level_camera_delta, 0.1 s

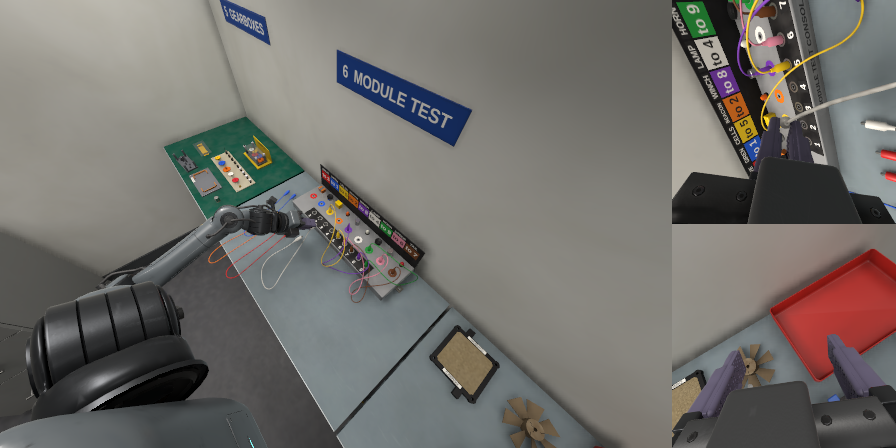R 501 575 -218, 71 67 20, 27 0 -96, 94. L -92 659 464, 62 66 42, -73 69 -1, 11. Base. Head 50 55. Camera 799, 0 82 58, 100 0 0

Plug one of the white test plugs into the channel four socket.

R500500500 L515493507471474489489
